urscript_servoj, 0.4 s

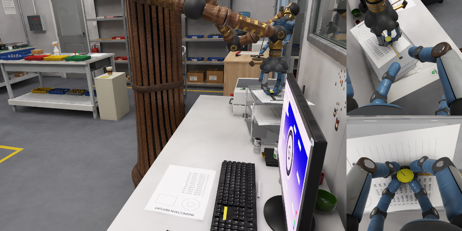R joints -20 76 -102 46 87 -71 -31, 659 298 241, 0 0 -100, -15 99 0, 33, tips 0 -25 179, 28 0 179, 0 28 179, -25 1 178. L joints 94 34 -54 109 95 -111 73, 501 464 464, 29 -77 -57, -53 -63 57, 30, tips 0 25 179, 146 0 158, 0 -25 179, -146 0 158. Torso joints 580. Camera 1576 -742 642, -83 42 -37, 47 88 -4
servoj([-0.3509, 1.3206, -1.7746, 0.8067, 1.5245, -1.2477, -0.5339]) # right
rq_move(212) # right
set_thumb([0.000, -0.025, 0.179]) # right
set_index([0.028, 0.000, 0.179]) # right
set_middle([0.000, 0.028, 0.179]) # right
set_ring([-0.025, 0.001, 0.178]) # right
servoj([1.6405, 0.5908, -0.9501, 1.9042, 1.6605, -1.9380, 1.2725]) # left
rq_move(216) # left
set_thumb([0.000, 0.025, 0.179]) # left
set_index([0.146, 0.000, 0.158]) # left
set_middle([0.000, -0.025, 0.179]) # left
set_ring([-0.146, 0.000, 0.158]) # left
set_torso([0.580])

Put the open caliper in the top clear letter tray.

servoj([-0.3504, 1.3194, -1.7735, 0.8051, 1.5263, -1.2490, -0.5363]) # right
rq_move(197) # right
set_thumb([0.000, -0.033, 0.178]) # right
set_index([0.034, 0.000, 0.178]) # right
set_middle([0.000, 0.034, 0.178]) # right
set_ring([-0.031, 0.001, 0.178]) # right
set_index([0.147, 0.000, 0.157]) # left
set_middle([0.000, -0.025, 0.178]) # left
set_ring([-0.147, 0.000, 0.157]) # left
